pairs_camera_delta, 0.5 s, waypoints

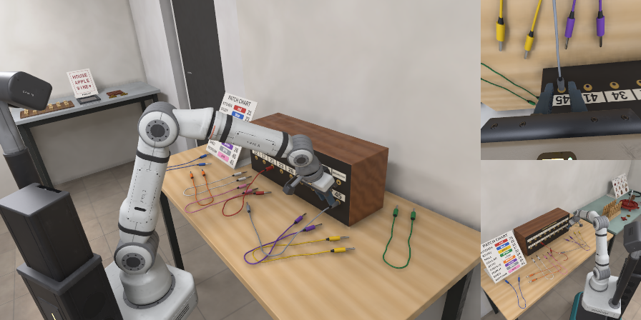R 268 119 1009, 48 65 59, -53 -32 78, 24. Base. Camera 682, -11 -90 -43

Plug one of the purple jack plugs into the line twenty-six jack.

position x=-78 y=+14 z=+39 rotation rx=+2.7 ry=-7.8 rz=-9.4 | base forward=+0 left=+0 turn_left=+0.0
